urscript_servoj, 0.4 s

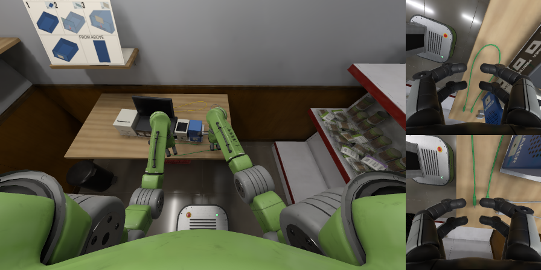R joints -18 -15 81 27 38 -114 48, 491 -63 89, -1 -1 -100, 99 14 -1, 21, tips 18 -19 130, 18 18 131, -18 18 131, -18 -18 130. L joints -3 -17 49 80 60 -148 -99, 450 181 106, 0 0 -100, 95 32 0, 21, tips 18 18 130, 18 -18 130, -18 -18 130, -18 18 130. Torso joints 823. Base. Camera 103 1 806, 53 0 -85, 0 -100 0
servoj([-0.3218, -0.2581, 1.4103, 0.4723, 0.6546, -1.9977, 0.8450]) # right
rq_move(212) # right
set_thumb([0.018, -0.019, 0.130]) # right
set_index([0.018, 0.018, 0.131]) # right
set_middle([-0.018, 0.018, 0.131]) # right
set_ring([-0.018, -0.018, 0.130]) # right
servoj([-0.0501, -0.2908, 0.8572, 1.3939, 1.0386, -2.5747, -1.7277]) # left
rq_move(213) # left
set_thumb([0.018, 0.018, 0.130]) # left
set_index([0.018, -0.018, 0.130]) # left
set_middle([-0.018, -0.018, 0.130]) # left
set_ring([-0.018, 0.018, 0.130]) # left
set_torso([0.823])
set_base([0.000, 0.000, 0.0000])

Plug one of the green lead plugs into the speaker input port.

servoj([-0.3258, -0.2190, 1.2975, 0.4737, 0.5983, -1.8770, 0.7842]) # right
rq_move(213) # right
servoj([-0.0592, -0.2626, 0.8063, 1.4188, 1.0357, -2.5605, -1.8975]) # left
set_index([0.018, -0.019, 0.130]) # left
set_middle([-0.018, -0.019, 0.130]) # left
set_ring([-0.018, 0.019, 0.130]) # left
